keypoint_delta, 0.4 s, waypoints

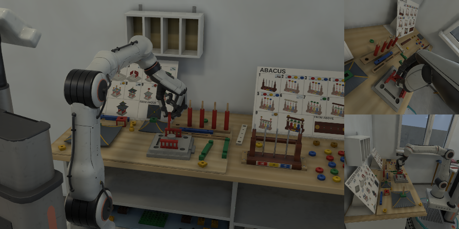R -6 598 1423, -7 100 1, 99 7 7, 7, tips 22 52 176, 34 81 178, 9 80 178, -14 60 80, -31 59 72. Base. Camera 751, 0 39 92, 100 -1 0

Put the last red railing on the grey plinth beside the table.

R469531490502500503487500494t501514496i499494498m500492497r500500500l501500501
